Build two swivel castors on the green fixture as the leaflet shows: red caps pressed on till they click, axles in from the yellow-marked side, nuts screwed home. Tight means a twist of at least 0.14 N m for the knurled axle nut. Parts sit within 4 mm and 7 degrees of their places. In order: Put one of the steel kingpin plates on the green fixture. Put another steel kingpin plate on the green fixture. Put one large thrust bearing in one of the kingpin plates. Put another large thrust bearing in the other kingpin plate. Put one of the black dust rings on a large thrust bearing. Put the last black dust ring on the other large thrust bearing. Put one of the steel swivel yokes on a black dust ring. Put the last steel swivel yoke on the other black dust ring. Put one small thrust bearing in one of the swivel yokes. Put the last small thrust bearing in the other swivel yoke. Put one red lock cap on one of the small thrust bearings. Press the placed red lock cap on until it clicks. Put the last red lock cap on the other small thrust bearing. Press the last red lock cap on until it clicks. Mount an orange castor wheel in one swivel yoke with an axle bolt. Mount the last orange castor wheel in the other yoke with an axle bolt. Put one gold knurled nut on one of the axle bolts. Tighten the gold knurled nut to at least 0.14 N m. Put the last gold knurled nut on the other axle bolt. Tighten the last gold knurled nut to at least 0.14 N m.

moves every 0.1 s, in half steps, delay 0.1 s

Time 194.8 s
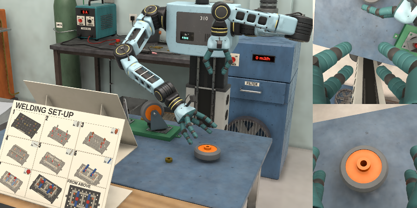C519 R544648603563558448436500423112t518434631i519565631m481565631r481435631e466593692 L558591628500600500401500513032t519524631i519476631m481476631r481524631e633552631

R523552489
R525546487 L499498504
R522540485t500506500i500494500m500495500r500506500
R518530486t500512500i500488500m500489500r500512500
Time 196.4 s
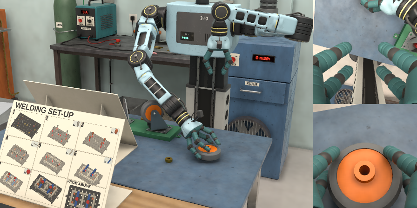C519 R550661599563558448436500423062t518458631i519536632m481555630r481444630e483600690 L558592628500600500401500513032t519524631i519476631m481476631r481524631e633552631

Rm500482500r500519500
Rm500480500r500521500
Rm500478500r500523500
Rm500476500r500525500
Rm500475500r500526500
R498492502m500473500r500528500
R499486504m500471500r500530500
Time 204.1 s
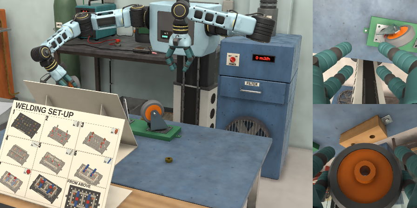C519 R398637713549582530447500585074t518455631i519545631m481555630r481446630e410566758 L522592639500600500404500528032t519524631i519476631m481476631r481524631e597553630

B500495495
B500493494
B500492493
B500492492
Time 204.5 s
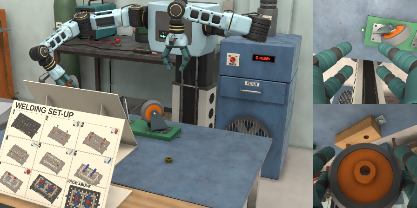C519 R396637717550582529449500586074t518455631i519545631m481555630r481446630e409566761 L519592640500600500404500529032t519524631i519476631m481476631r481524631e593553631

B500491491
B500490490
B501490490
B501490490
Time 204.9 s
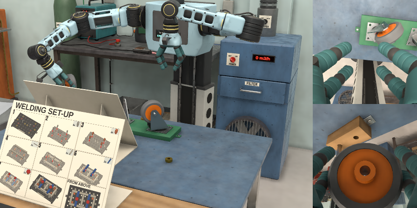C519 R392637723550582528451500587074t518455631i519545631m481555630r481446630e406566767 L513591643500600500405500532032t519524631i519476631m481476631r481524631e587553631

B500490490
B500489489
B500489489
B500489490
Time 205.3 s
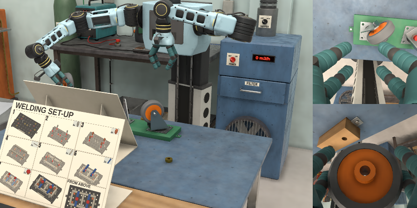C519 R388637729551582527454500589074t518455631i519545631m481555630r481446630e403566773 L506592646500600500406500535032t519524631i519476631m481476631r481524631e579553632

B500490490
B501490490
B501491491
B500491491
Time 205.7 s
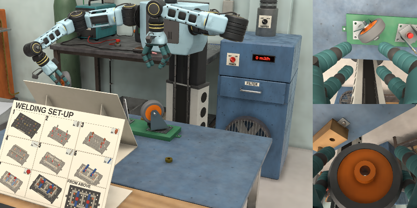C519 R383637737552582525456500590074t518455631i519545631m481555630r481446630e400566779 L499591650500600500407500537032t519524631i519476631m481476631r481524631e572553633

B500492492
B500492493
B500493494
B500494494
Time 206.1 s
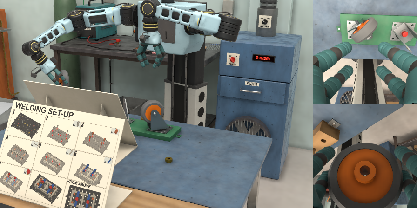C519 R380637742553582524459500591074t518455631i519545631m481555630r481446630e398566785 L494591653500600500408500540032t519524631i519476631m481476631r481524631e567553634

B500496495
B500497496
B500498498
hold
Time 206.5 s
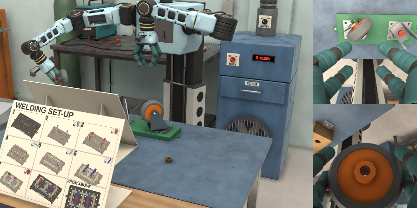C519 R378637746553582523460500592074t518455631i519545631m481555630r481446630e397566788 L491591654500600500409500541032t519524631i519476631m481476631r481524631e563553635

B500499499
B500497497
B500495496
B500493494
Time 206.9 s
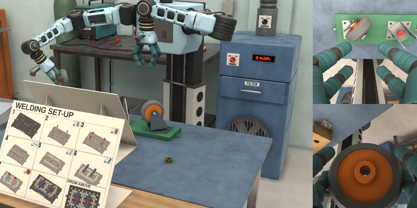C519 R378637746553582523460500592074t518455631i519545631m481555630r481446630e397566789 L490592655500600500409500541032t519524631i519476631m481476631r481524631e562553635

B501492492
B501491491
B500490490
B500490490
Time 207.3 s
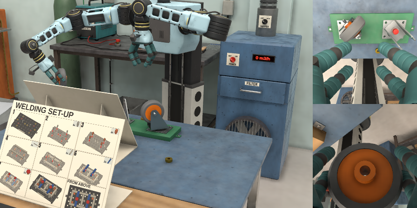C519 R375637752553582521462500593074t518455631i519545631m481555630r481446630e395566794 L485591658500600500410500543032t519524631i519476631m481476631r481524631e557553636

B500492492
B500493493
B500495495
B500497497
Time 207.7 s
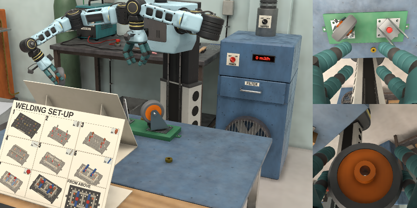C519 R372637758554582520465500594074t518455631i519545631m481555630r481446630e393566799 L479591661500600500411500546032t519524631i519476631m481476631r481524631e551553638

hold
hold
hold
hold
